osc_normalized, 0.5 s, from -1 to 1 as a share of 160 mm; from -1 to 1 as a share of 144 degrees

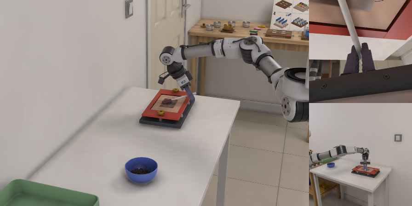R 697 -373 71, -43 -22 -87, 46 -89 0, 7. Base. Camera 276 1358 825, 30 -86 -41, -95 -33 0

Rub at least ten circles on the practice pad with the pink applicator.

[-0.164, -0.187, 0.000, -0.005, 0.008, -0.001, 1.00, 0.000, 0.000, 0.000]
